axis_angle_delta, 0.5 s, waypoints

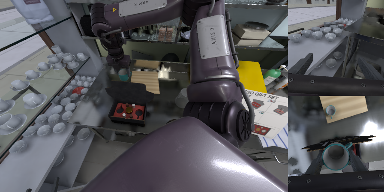R 530 -263 1209, 10 -15 -98, -82 -58 1, 60. L 407 373 909, 90 -33 -29, -35 -94 -4, 110. Base. Head -42 52. Camera 110 -49 1577, 46 -41 -79, -67 -74 0

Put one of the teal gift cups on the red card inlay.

right position: -0.9 8.5 -4.8; rotation: 0.00 -0.01 1.00 21.4; gripper: 5.0
left position: 0.0 0.0 0.0; rotation: 0.82 -0.45 -0.35 0.1
base: 0.0 0.0 0.0
head: 0.1 0.0
